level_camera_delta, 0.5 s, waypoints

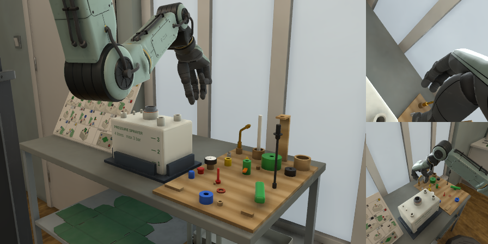R 37 165 986, 16 99 -3, 37 -3 93, 51, tips 19 21 149, 30 91 150, 8 93 150, -13 49 79. Base. Camera 385, 0 24 97, 100 1 0

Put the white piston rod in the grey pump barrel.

R582510502501501508473t500511499i500485500m500486500r500500500 B500500500
